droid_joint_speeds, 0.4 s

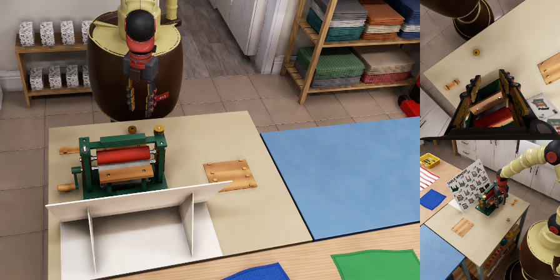R joints 31 -2 36 107 1 40 21, 414 -230 175, 0 1 -100, 80 60 0, 46. Torso joints 288. Base. Camera 1307 -782 1017, -53 51 -68, 62 78 11

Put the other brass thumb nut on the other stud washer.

[0.12, -0.01, 0.26, 0.24, -0.02, -0.48, -1.16, 0.65, 0.000, 0.000, 0.000, 0.000]
